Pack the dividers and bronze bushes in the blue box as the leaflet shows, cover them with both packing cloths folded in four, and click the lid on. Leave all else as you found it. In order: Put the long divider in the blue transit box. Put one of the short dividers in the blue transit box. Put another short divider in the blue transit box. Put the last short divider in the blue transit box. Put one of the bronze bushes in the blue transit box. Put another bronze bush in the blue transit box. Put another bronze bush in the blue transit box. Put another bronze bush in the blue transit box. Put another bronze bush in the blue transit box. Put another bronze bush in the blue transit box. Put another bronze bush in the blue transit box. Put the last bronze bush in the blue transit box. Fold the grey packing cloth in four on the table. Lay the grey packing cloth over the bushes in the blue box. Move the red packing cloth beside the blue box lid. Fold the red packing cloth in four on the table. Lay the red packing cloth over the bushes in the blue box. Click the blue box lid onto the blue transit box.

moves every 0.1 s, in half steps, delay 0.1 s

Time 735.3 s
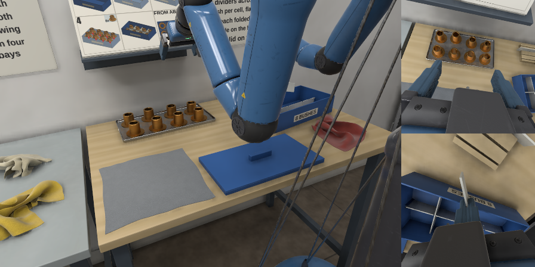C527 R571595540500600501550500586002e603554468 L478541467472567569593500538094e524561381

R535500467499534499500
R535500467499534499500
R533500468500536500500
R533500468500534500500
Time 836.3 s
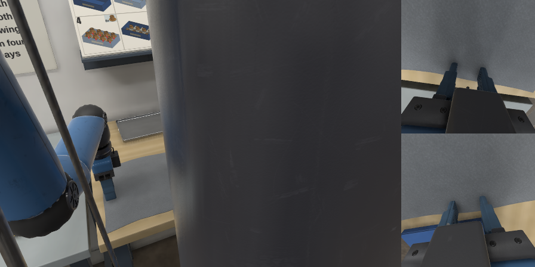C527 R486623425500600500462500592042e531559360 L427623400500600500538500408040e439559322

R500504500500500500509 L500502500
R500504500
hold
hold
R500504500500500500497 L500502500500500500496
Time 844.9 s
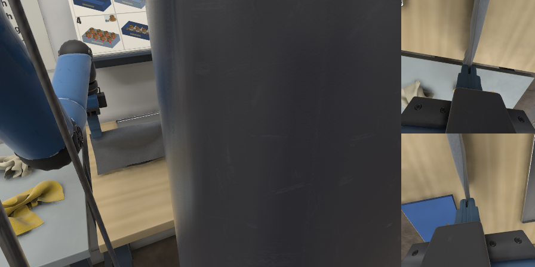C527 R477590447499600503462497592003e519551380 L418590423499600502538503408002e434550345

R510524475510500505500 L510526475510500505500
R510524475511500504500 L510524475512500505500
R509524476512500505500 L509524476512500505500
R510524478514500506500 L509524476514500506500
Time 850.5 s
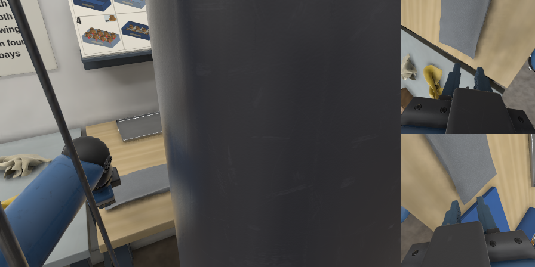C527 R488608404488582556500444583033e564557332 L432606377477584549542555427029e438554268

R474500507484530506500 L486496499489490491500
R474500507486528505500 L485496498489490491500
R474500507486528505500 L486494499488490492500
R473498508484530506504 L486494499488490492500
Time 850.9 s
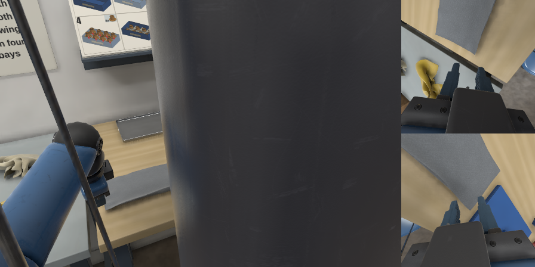C527 R482608406496588548521454586036e553560338 L429605376479589540550545426032e442556273

R473500508484530506500 L484494500488490492500
R474500507485530508500 L484496500486490491503
R473498505485530508500 L486496499488490489500
R473498505484530506504 L486494499489490491504
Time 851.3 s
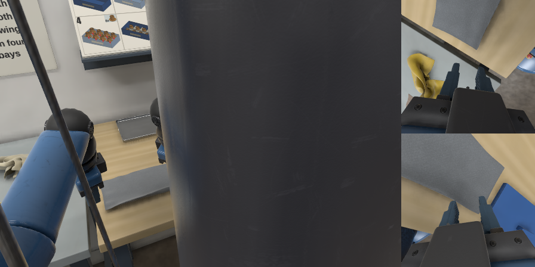C527 R476608407501593537544466583040e543561344 L425604376483594530559534427032e444558280

R471498507484528506500 L486494499488490492500
R471500507486528505500 L486494499488490492505
R471500507486530505500 L486494499488490492500
R473498505484530506503 L486494499488490492500
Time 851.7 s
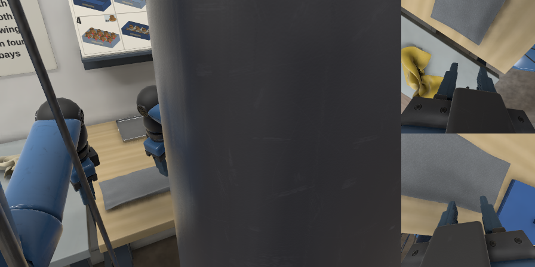C527 R469608409504597526563478574044e533560350 L422603376487597520567523429038e445559287

R473498505485530508500 L487494498488490492500
R471498507485530508500 L487492498486490491500
R471498507484528506500 L486492499488490489500
R470498505484528506504 L487494501489490491503
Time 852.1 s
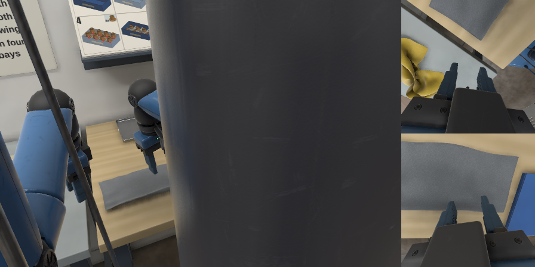C527 R463608410504599513580489560047e525559356 L419601376493599510573512433038e444560295

R470498505485530508500 L486494499488490492500
R471498507487530506500 L487494498488490492500
R477498504488522505500 L490494501491492492500
R484498503491516502500 L493494501493496495500
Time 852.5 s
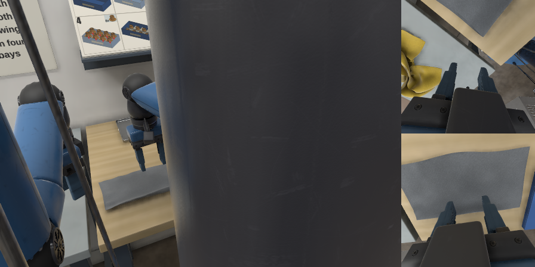C527 R457607411501600502591499542051e520557361 L416600376499600501578502438041e442561302

R493498501496508501500
R497498500499502501500
L500500497500498500500
hold
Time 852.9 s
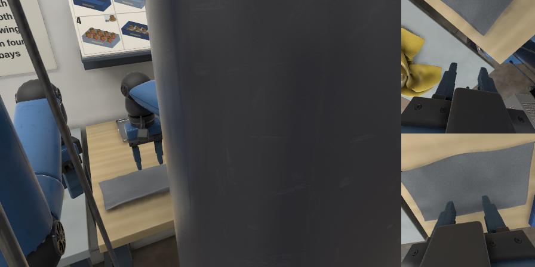C527 R456607412500600500592500539051e518556363 L416600376500600500579500439041e442561303

hold
hold
hold
hold
R500502500
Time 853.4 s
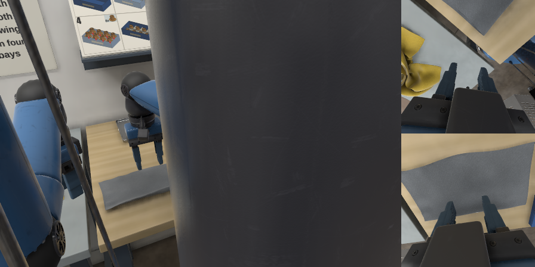C527 R456607412500600500592500539051e518556363 L416600376500600500579500439041e442561303

L500498500
hold
hold
hold
R500510500
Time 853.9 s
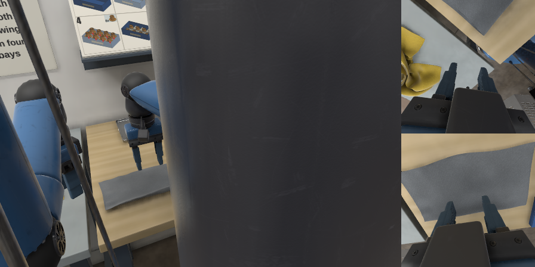C527 R456608412500600500592500539051e518556363 L416600376500600500579500439041e442561303

R500524503
R498538504
R497548505
R497546505
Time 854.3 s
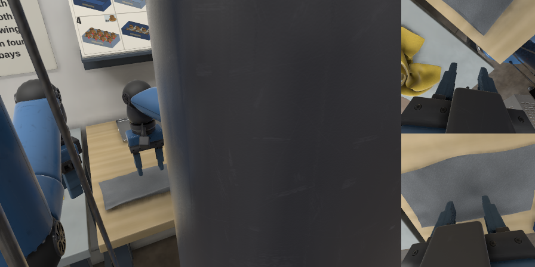C527 R455616413500600500592500539051e518556363 L416600376500600500579500439041e442561303

R496538504
R497526503
R500514500
R501510499
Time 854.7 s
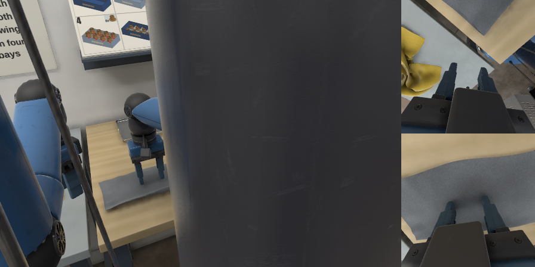C527 R455622413500600500592500539051e517556364 L416600376500600500579500439041e442561303

R501510499
hold
hold
hold
R500502500500502500495
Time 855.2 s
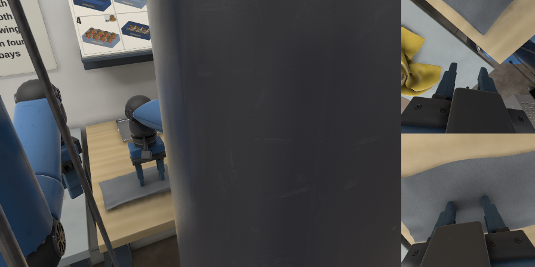C527 R455623413500600500592500539051e517555364 L416600375500600500579500439041e442561303

hold
hold
hold
R500502500500500500494
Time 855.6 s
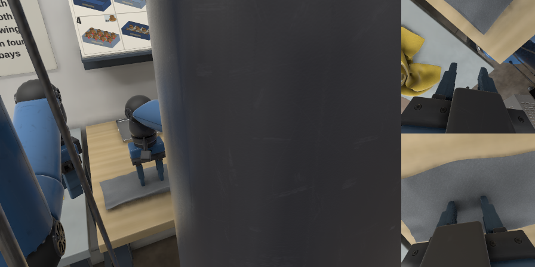C527 R455623413500600500592500538046e517556364 L416600376500600500579500439041e442561303

hold
hold
hold
R500502500500500500495
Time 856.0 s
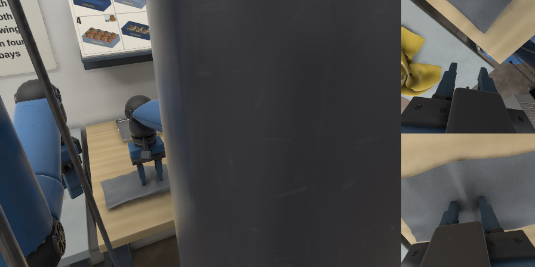C527 R455623413500600500592500538040e517555364 L416600376500600500579500439041e442561303

hold
hold
hold
R501502499500500500495
hold
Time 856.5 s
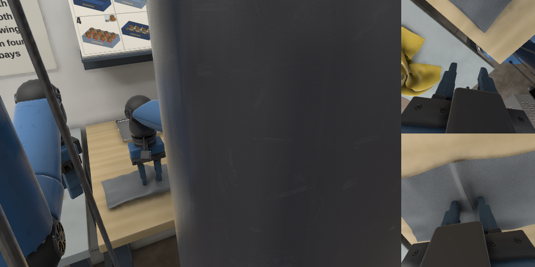C527 R455623413500600500592500538031e517556364 L416600376500600500579500439041e442561303

hold
hold
R500502500500500500494
hold
hold
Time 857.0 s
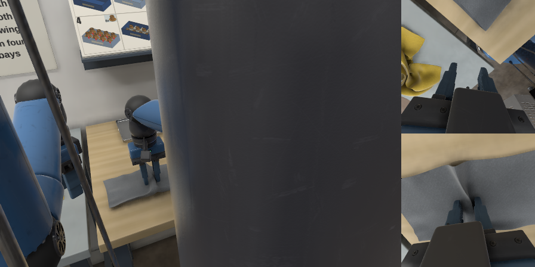C527 R455623413500600500593500538025e517556364 L416600375500600500579500439041e442561303

hold
R501502499500498500495
hold
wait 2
R500502500500500500494
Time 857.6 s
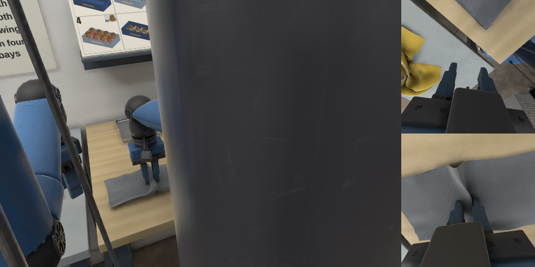C527 R455623413500600500592500539020e517556364 L416600376500600500579500439041e442561303

hold
hold
hold
R501502499500500500495
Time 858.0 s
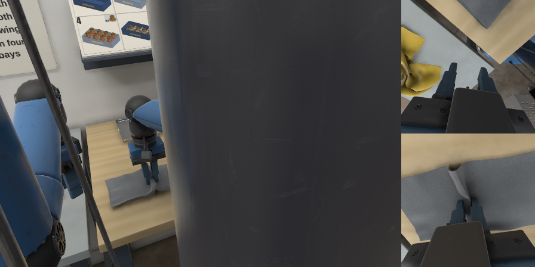C527 R455623413500600501592500539015e517556364 L416600375500600500579500439041e442561303

hold
hold
hold
R500502500499500499494
hold
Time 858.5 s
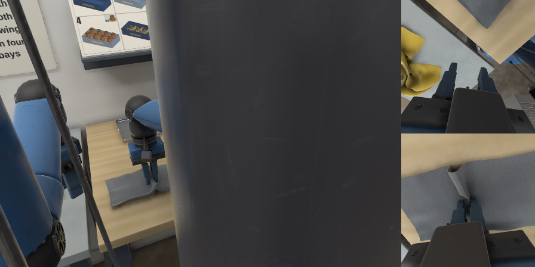C527 R455623413500600500592500539011e517556364 L416600376500600500579500439041e442561303

hold
hold
R503502500500500500495
hold
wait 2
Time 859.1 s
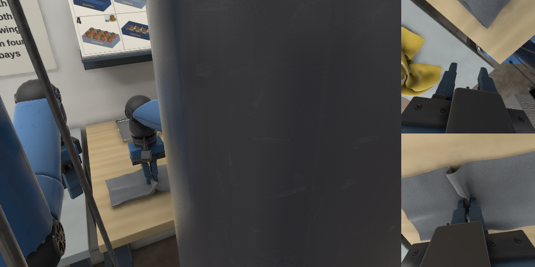C527 R455623413500600500592500539011e517556364 L416600376500600500579500439041e442561303

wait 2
R500498500
R500492500
R500482500
R501476499
R501468499
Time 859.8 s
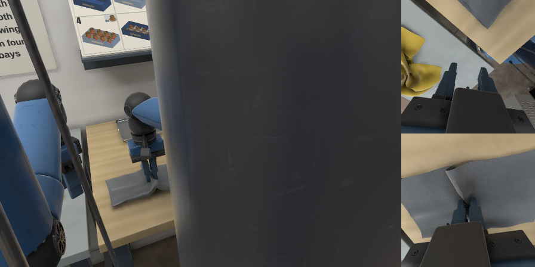C527 R455620413500600500592500539010e518556363 L416600376500600500579500439041e442561303

R500464500
R500462500
R500462500
R500462500
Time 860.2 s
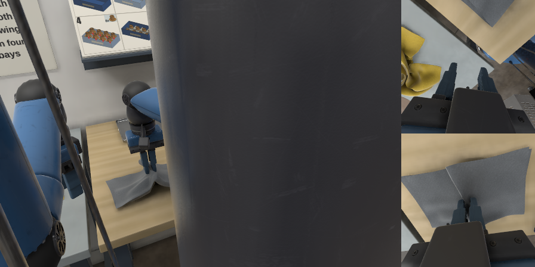C527 R455611413500600500592500539010e518556363 L416600376500600500579500439041e442561303

R500462500
R500462500
R500464500
R500464500
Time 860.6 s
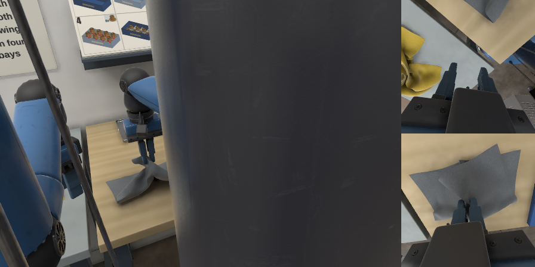C527 R455603413500600500592500539010e517556364 L416600376500600500579500439041e442561303

R500462500
R500462500
R500464500
R500468500
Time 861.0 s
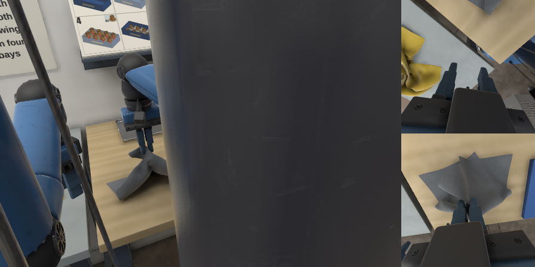C527 R455595413500600500592500539010e516555365 L416600376500600500579500439041e442561303

R500474500
R500480500
R500486500
R500492500
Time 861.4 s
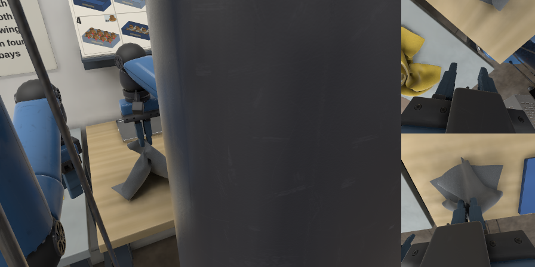C527 R455590413500600500592500539010e515554365 L416600376500600500579500439041e442561303

hold
hold
hold
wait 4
R503504492
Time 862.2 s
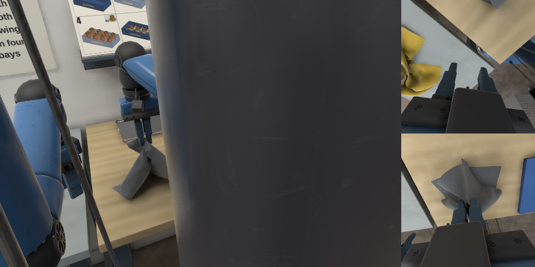C527 R455590413500600500592500539010e515554366 L416600376500600500579500439041e442561303

R508508482
R511514474
R513516467
R515518463
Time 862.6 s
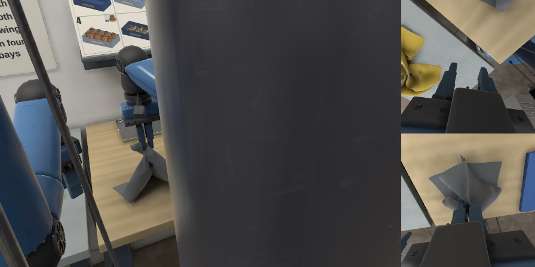C527 R457593408500600500592500539010e519556362 L416600376500600500579500439041e442561303

R515520463
R513522467
R513526470
R512528471
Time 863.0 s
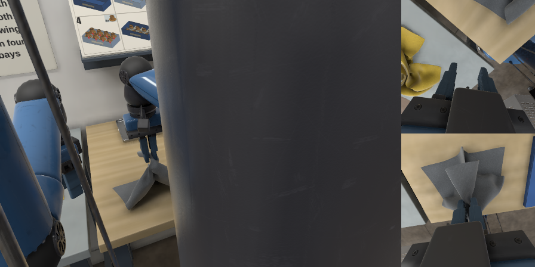C527 R460598400500600500592500539010e524559356 L416600376500600500579500439041e442561303

R510528472
R511532474
R511534477
R509534476
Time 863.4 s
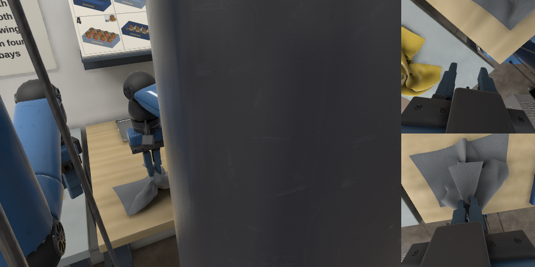C527 R463605394500600500592500539010e529560352 L416600376500600500579500439041e442561303

R509536476
R510536478
R510534478
R508526482
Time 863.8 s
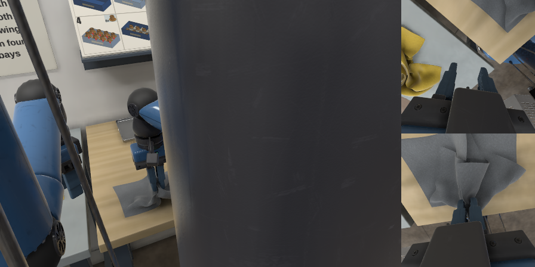C527 R464613389500600500592500539010e533560349 L416600376500600500579500439041e442561303

R505518488
R502510493
hold
hold
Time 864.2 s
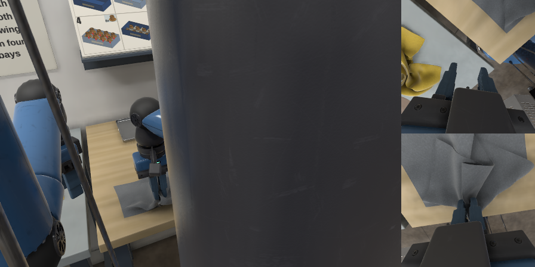C527 R465616388500600500592500539010e535561348 L416600376500600500579500439041e442561303

hold
R500498500500500500524
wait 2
R500500500
hold
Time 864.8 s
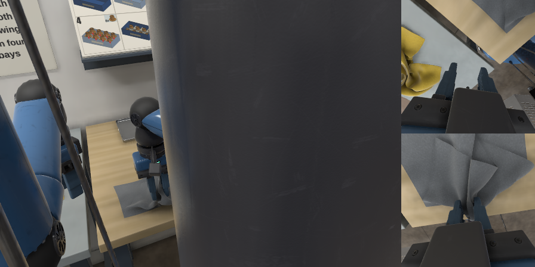C527 R465615388500600500592500539034e535561348 L416600376500600500579500439041e442561303

hold
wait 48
R501480499
R503460497
R506446498500498500500 L501500501
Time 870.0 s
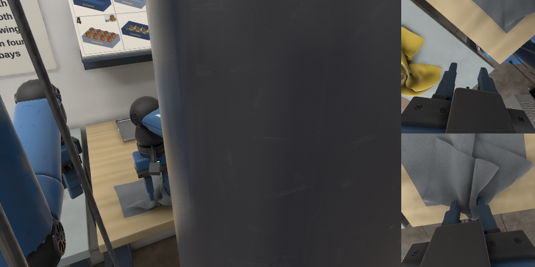C527 R465612388500600500592500539034e535561348 L416600376500600500579500439041e442561303

R510440499500494500500 L501500501500502500500
R516458509500482500500 L500500503500504500500
R522482518500470500500 L501500504500504500500
R526494523499466499500 L501500504500504500500
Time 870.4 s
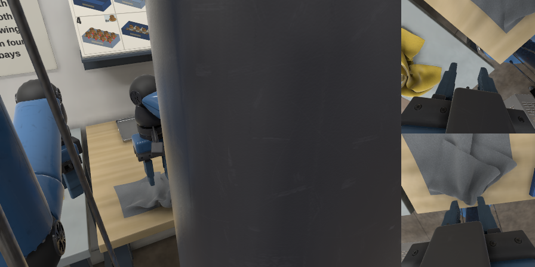C527 R468602389499600500588500548034e536561348 L416600376500600500578500437041e442561303

R527498524499466499500 L500498506500504500497
R527498524500466500500 L500498506500504500500
R527498524501466499500 L501500504500506500500
R527496524501466499500 L501500504
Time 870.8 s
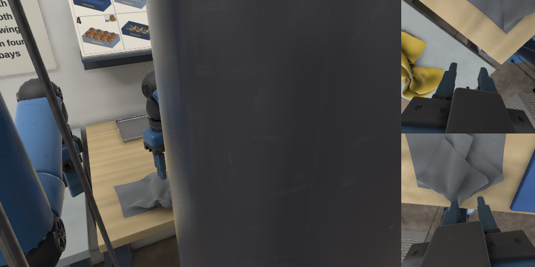C527 R474602394499600500572501569034e537561348 L416600377500600500576500435038e441561304

R527496524500466500500 L501500504500504500500
R527498524500466500500 L501500504500506500500
R527498524500466500500 L500500506
R527498524500466500500 L500500506500504500500
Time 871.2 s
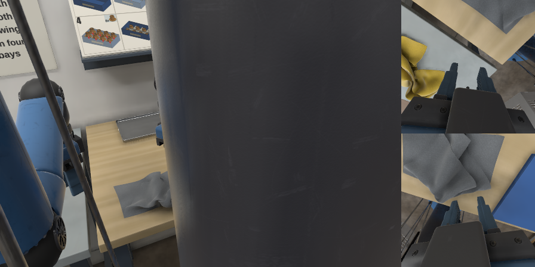C527 R480601400500600500551501586034e538561348 L416600378500600500573500432038e441561305

R527498524501466499500 L501498504500506500500
R527498524501466499500 L501498504
R527496524500466500500 L500500506500504500497
R527496524500466500500 L500500506500504500500
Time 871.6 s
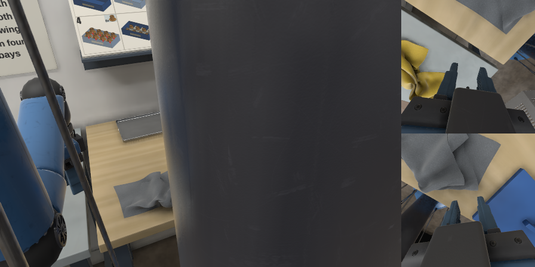C527 R486601405500600500527501596034e539561348 L416600380500600500571500430038e441561306

R527498524501466499500 L501500504500504500500
R525498526501466499500 L501500504500506500500
R524496524500466500500 L501500504
R522498518500472500500 L500500503500504500500
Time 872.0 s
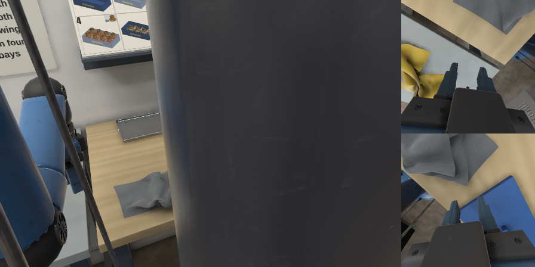C527 R492600411500600500500500600034e538561349 L416600381500600500568500427038e440561307

R516498512500482500500 L500498503
R508498506500490500500
L500500500
hold
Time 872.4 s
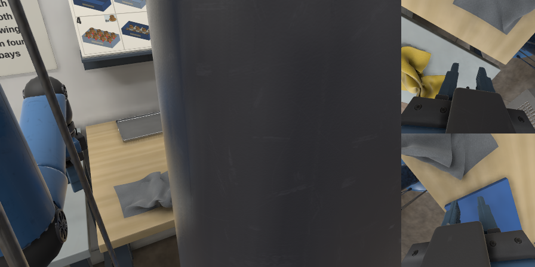C527 R495600413500600499487501599034e538561349 L416600381500600500567500426035e440561308

hold
hold
hold
R490506504500492500500 L509504510500506500500
R477512510501484499500 L517510522500514500500
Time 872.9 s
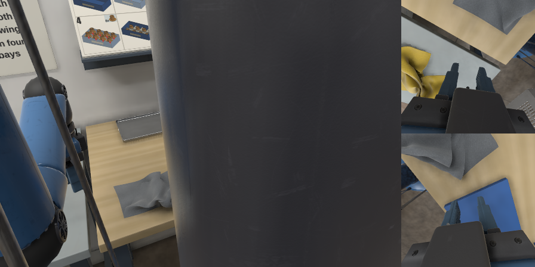C527 R494600413500600500485500599034e538561350 L417600382500600500566500425035e440561308

R464518516501476499500 L526518536500522500500
R455522521501468501500 L534522545500526500500
R453524523501464501500 L538524549500528500500
R453524523500464500500 L537524550501530499500
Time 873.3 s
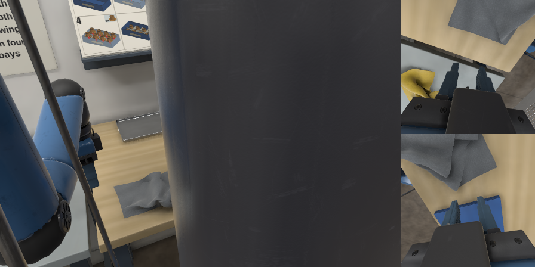C527 R485605418500600501463500593034e533560355 L424605391499600499550500414035e440560314

R453524523500466500500 L537524548501530499500
R453524520500466500500 L537524545501528499500
R464530516501472501500 L530530537500524500500
R474536513501480501500 L522538528500518500500
